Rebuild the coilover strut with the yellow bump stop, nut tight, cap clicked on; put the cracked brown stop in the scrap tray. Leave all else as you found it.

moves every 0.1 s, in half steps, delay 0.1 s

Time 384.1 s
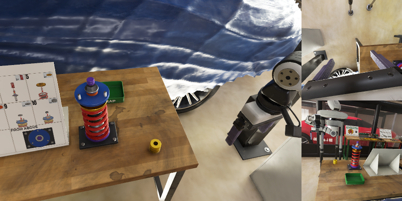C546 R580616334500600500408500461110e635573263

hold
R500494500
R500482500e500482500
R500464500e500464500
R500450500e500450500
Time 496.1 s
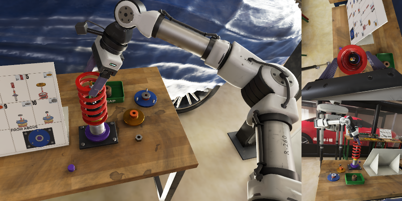C546 R466611365453586482465500594084e575575336

R502566499e507534502
R502552499e504528502
R503538500e501522502
R503528500e503516500
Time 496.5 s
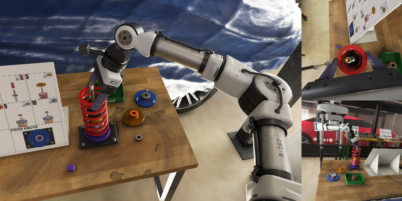C546 R466624365453587482465500594084e576582337

R502522499e504512499
R502516499e500506500
R502506499
hold
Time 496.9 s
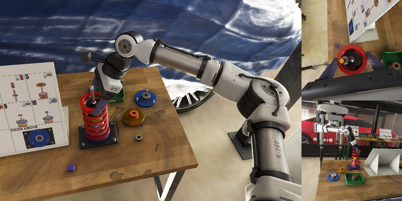C546 R466628365453586482465500594084e576583337

hold
hold
R500502500500500500515
hold
hold
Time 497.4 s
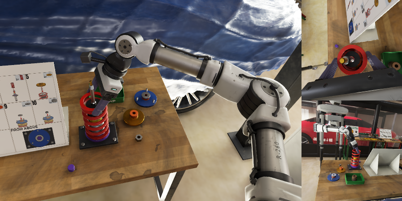C546 R466628365453587482465500594093e576584337

hold
R502498499
R510482503
R520468507
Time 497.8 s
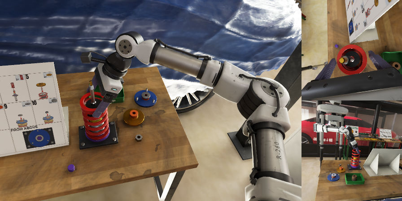C546 R467628365453587482465500594099e577583336

R534472519502498496500
R549488529504498489488
R562518543507498482500e509482496
R571544552510498477480e509486496
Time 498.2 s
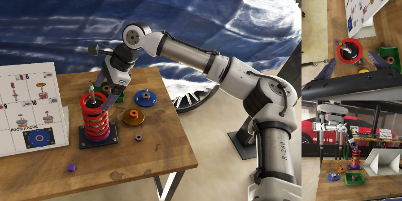C546 R476625370459590484464500593099e579580335

R569566553509496476500e502494499
R563576548509496476472e500506500
R558580541511496472500e491508504
R556582538515496466488e482502506
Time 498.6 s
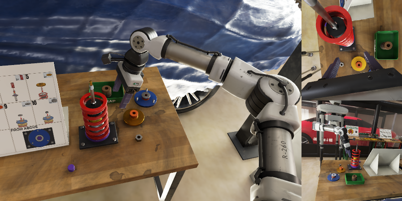C546 R489639380475596490462500592071e579581335

R552584536515494466500e478500507
R549582536513494468500e473504508
R539566528509496476500
R527546520508498484500
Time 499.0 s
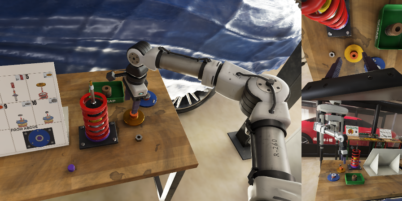C546 R498655387496600498458500591062e574582337

R513522510504500492500
R505508504
hold
hold
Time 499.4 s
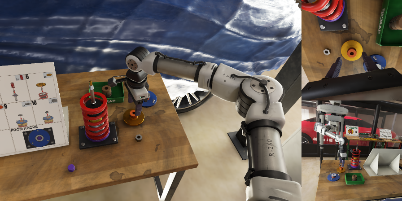C546 R500658389500600500458500591062e574583337

hold
R499520498500500500488e498504501
R498540501e492514503
R498552501
R501550502
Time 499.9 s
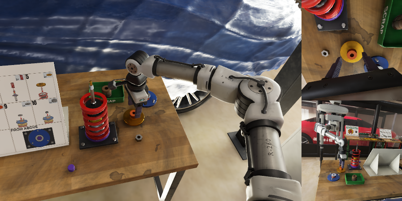C546 R500664389500600499458500591062e573585338

R501538502
R502530499
R500516500
hold
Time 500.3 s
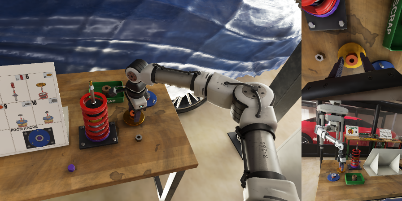C546 R500670389500600500458500591050e572589338

hold
R499498498502500499470
hold
R500500500
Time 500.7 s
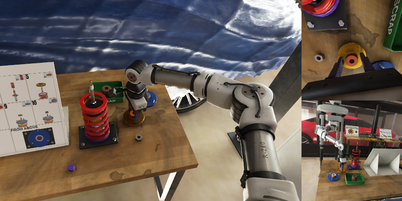C546 R500670389500600500458500591050e572589338

hold
hold
hold
hold
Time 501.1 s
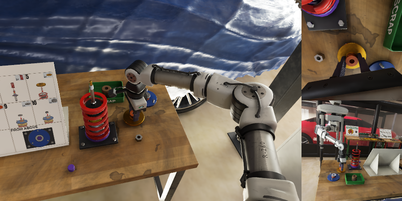C546 R500670389500600500458500591034e572589338

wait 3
R500484500
R500464500500498500500e504476499
R500436500e508460497
R500412500500496500500e506448495
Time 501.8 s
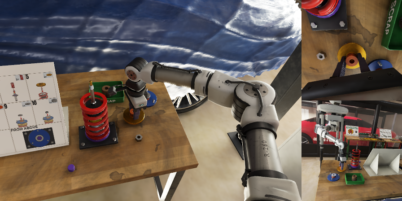C546 R500664389500600500457500590034e573584338

R500396500500494500500e508450494
R498380501500492500500e508444491
R499376498500492500500e501436492
R494378495500492500500e496440491
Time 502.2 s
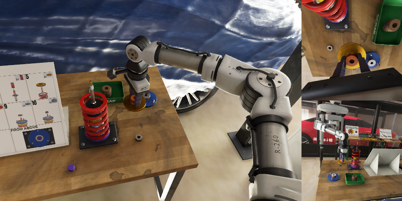C546 R500642389500600501453499588034e574574336

R487380490500490500500e491444492
R479380486500490500500e484446492
R469384478499490498500e476446491
R460390473499488498500e468450491
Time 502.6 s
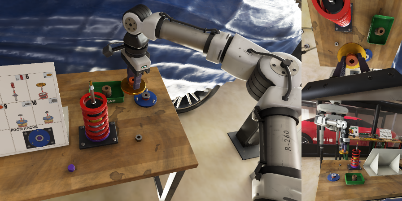C546 R496618386500600500448500585034e572562334

R449404465500478500500e464454492
R445418459500470500500e461462494
R435436453500462500500e456474498
R427448449500460500500e452480499
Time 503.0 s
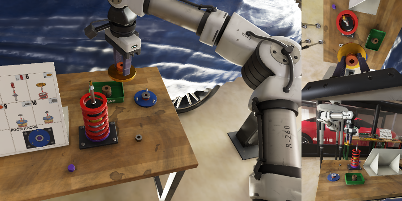C546 R485601378500600500432500574034e564555333

R422464446500460500500e447486499
R424474445500462500500e447488499
R435486453500470500500
R453492467500480500500
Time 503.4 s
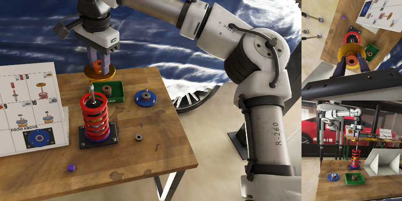C546 R470595367500600500416500554034e554552333

R475498484500490500500
hold
hold
R502498499
hold
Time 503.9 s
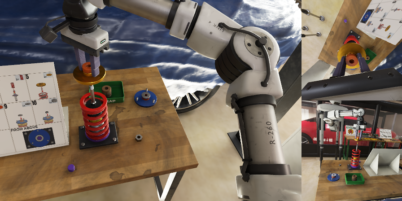C546 R467595365500600500414500550034e551553333

R500506500
R498518501
R500530500
R500534500
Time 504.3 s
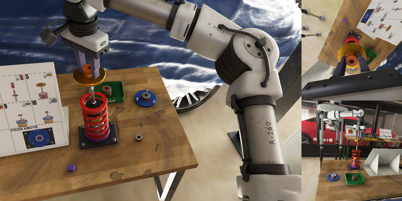C546 R467598365500600500414500550034e552554334

R500536500
R500532500
R500530500e505510504
R502528499e507508502
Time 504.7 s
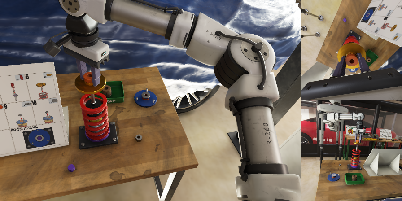C546 R467605365500600500414500550034e553557335

R502530499e505510504
R500534500e504514505
R500540500498500501500e505520506
R499546498e505522506
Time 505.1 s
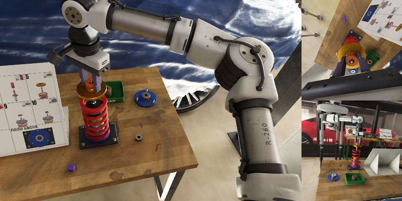C546 R467612365500600500414500550034e554560336

R499546498e506520505
R500538500
R500530500
R500524500
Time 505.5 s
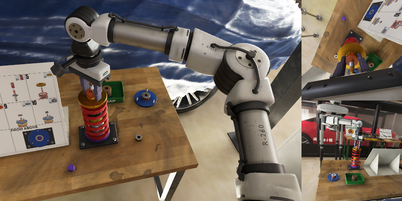C546 R467621365500600500414500550034e554564337

R500516500
R500506500
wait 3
R500500500500500500522
hold
hold
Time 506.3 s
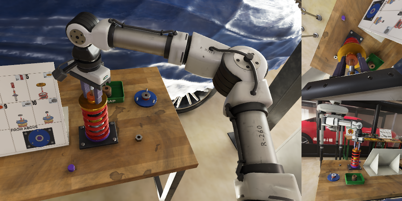C546 R467623365500600500414500550034e554565337

hold
hold
hold
R500496500
R500482500
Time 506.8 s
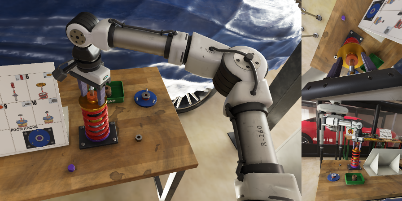C546 R467623365500600500414500550056e554565337

R501468502
R510468510
R520478523500502500513
R538500544500506500500e519498498
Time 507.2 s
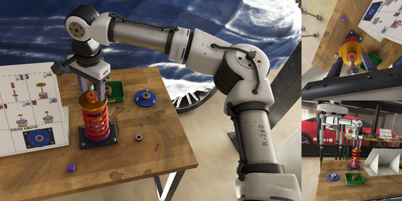C546 R468617366500600500414500550056e555563337

R553518561500512500523e527506500
R564536572500514500500e534520502
R565544577500514500531e531530504
R563554575500512500500e528534504
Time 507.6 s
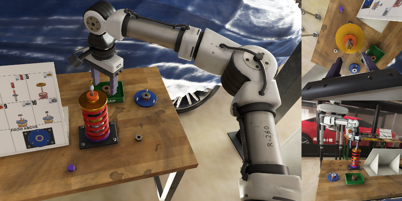C546 R479622378500600500418500557075e561566337

R562558573502510499517e521534504
R560564570502510499500e515532504
R559566569500512500500
R557570567500514500500
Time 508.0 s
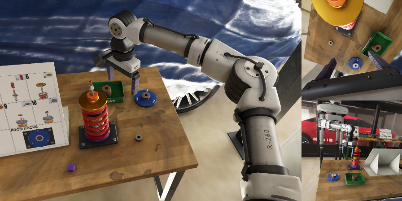C546 R491633393500600500422500563099e564573338

R557570567501516502511
R556574565503516500500
R555574564502516499500
R551572562500514500500e480540503
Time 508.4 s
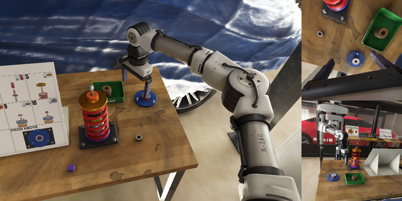C546 R502648406500600500429500571110e563583339

R545566557500512500500
R535552544502510499500
R524536529502506499500
R512518516
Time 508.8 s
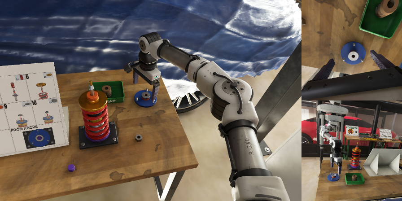C546 R511660416500600499435501576110e558590340

R505506506
hold
hold
hold
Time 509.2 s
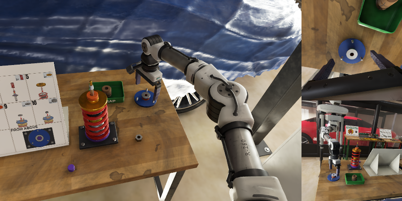C546 R512662417500600500436500577110e558591340

hold
R500520500
R501538502
R500552500
R500546503
